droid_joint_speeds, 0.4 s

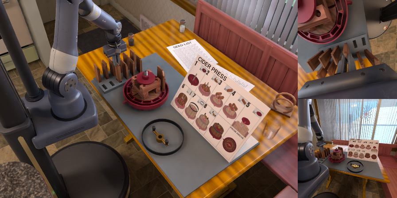R joints -29 30 107 0 42 113, 377 176 904, 0 0 -100, -100 -10 0, 7. Torso joints 513. Base. Camera -15 -916 1862, 32 60 -73, 88 -48 0

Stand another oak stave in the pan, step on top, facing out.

[0.19, -0.46, -0.18, -0.01, 0.65, 0.35, 1.00, 0.000, 0.000, 0.000, 0.000]
